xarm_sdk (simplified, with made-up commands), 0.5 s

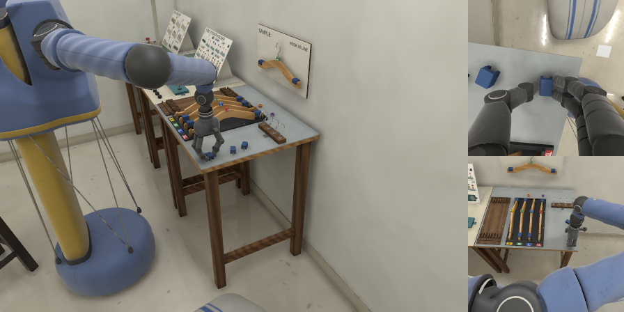R 543 -443 843, 0 0 -100, -99 -11 0, 19, tips 0 -21 177, 15 21 178, -15 20 178. Base. Camera 152 -1672 1651, 32 78 -54, 91 -40 -4
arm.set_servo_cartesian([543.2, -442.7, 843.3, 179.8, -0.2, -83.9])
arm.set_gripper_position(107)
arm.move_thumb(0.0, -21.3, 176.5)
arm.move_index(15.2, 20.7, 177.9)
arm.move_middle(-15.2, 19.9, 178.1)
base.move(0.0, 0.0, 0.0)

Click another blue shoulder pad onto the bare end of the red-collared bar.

arm.set_servo_cartesian([543.9, -423.2, 866.3, 179.9, 0.6, -76.0])
arm.set_gripper_position(19)
arm.move_thumb(0.0, -2.3, 167.7)
arm.move_index(15.2, 7.0, 172.2)
arm.move_middle(-15.2, 4.3, 172.2)
